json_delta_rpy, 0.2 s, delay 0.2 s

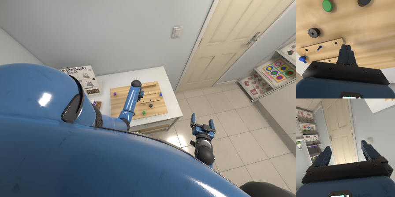R 392 -203 314, 94 4 -34, -4 100 0, 94. L 467 286 86, 1 0 -100, -18 98 -1, 5. Base. Camera 90 25 908, 44 19 -88, 40 -92 0

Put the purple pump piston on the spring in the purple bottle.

{"left": {"position": {"x": -22.7, "y": 40.6, "z": 10.1}, "rotation": {"roll": 0.0, "pitch": 0.1, "yaw": 5.5}, "grip": 0.00}}
